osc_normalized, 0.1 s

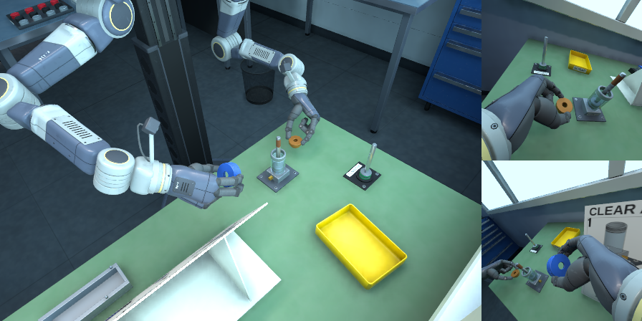R 506 -216 200, -15 80 -58, 98 18 0, 46, tips 14 15 124, 24 76 125, 6 77 125, -10 43 56, -22 42 51. L 442 89 64, 20 -76 -62, -97 -26 0, 20, tips 14 -23 124, 15 -71 125, 6 -45 63, -10 -43 56, -22 -41 51. Base. Camera 907 -473 751, -55 41 -73, 66 75 -7

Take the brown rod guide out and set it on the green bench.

[0.000, 0.000, 0.000, 0.000, 0.000, 0.000, 0.34, 0.000, 0.000, 0.000, 0.000, 0.000, 0.000, 0.000, 0.000, 0.000, 0.000, 0.000, 0.000, 0.000, 0.000, 0.000, 0.000, 0.001, -0.071, 0.000, 0.000, 0.000, 0.90, 0.000, 0.000, 0.000, 0.000, 0.000, 0.000, 0.000, 0.000, 0.000, 0.000, 0.000, 0.000, 0.000, 0.000, 0.000, 0.000, 0.000, 0.000]
